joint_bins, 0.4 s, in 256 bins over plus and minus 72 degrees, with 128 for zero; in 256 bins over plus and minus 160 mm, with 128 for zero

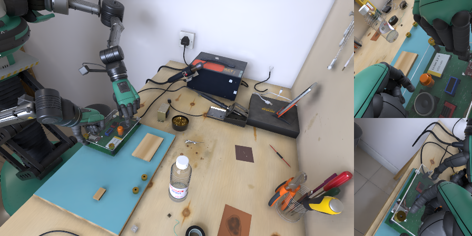R joints 53 27 -42 87 78 -85 -57, 506 -65 64, 1 0 -100, -9 100 0, 22, tips 15 21 124, 15 72 125, 6 43 74, -9 41 66, -22 39 60. L joints 82 43 -88 102 56 -50 35, 548 66 61, 0 -1 -100, -84 54 -1, 32, tips 15 -15 124, 15 -79 125, 6 -43 74, -10 -40 66, -22 -39 60. Torso joints 217. Base. Camera 926 -399 558, -27 72 -64, 91 41 7

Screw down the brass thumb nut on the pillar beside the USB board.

127 131 130 137 128 127 137 61 128 127 128 128 129 128 128 128 128 128 128 128 128 128 128 128 128 128 128 128 128 128 88 128 128 128 128 128 128 128 128 128 128 128 128 128 128 128 128 128 128 128
